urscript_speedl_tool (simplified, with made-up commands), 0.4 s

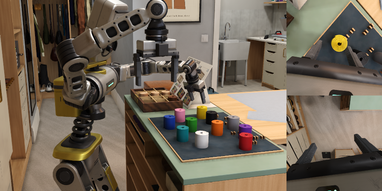R 39 211 1029, 0 100 0, 90 0 43, 110. L 297 490 1835, 29 92 26, 67 0 -74, 70. Base. Camera 602, 0 24 97, 100 1 0

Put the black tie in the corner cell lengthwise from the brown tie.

right: speedl(in_tool([0.000, 0.000, 0.000, 0.00, 0.00, 0.00]), a=5)
right: rq_move(0)
left: speedl(in_tool([-0.047, 0.211, -0.020, -0.09, 0.34, 0.18]), a=5)
left: rq_move(94)
set_base([0.000, 0.000, 0.000])
